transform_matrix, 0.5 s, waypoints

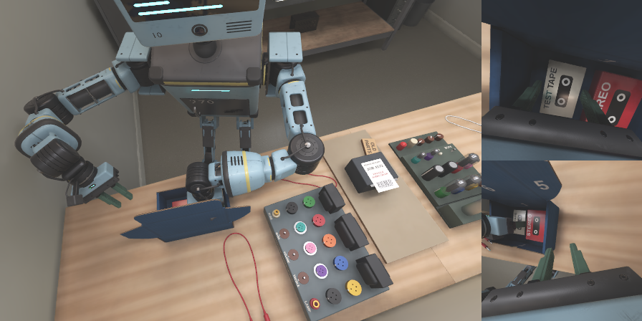R 523 -236 158, 15 38 -91, 56 -79 -24, 32. L 506 11 19, 15 4 -99, 25 -97 0, 74. Base. Camera 744 155 795, -50 -6 -86, -6 100 -3
right matrix: 0.817 0.557 0.149 0.523 0.473 -0.795 0.381 -0.236 0.331 -0.241 -0.912 0.158; gripper: 0.032
left matrix: 0.957 0.246 0.154 0.506 0.242 -0.969 0.043 0.011 0.160 -0.004 -0.987 0.019; gripper: 0.074
base: 0.000 0.000 0.000

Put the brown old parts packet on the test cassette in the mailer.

right matrix: 0.817 0.557 0.149 0.523 0.473 -0.795 0.381 -0.236 0.331 -0.241 -0.912 0.159
left matrix: 0.957 0.246 0.154 0.505 0.243 -0.969 0.042 0.013 0.160 -0.003 -0.987 0.089
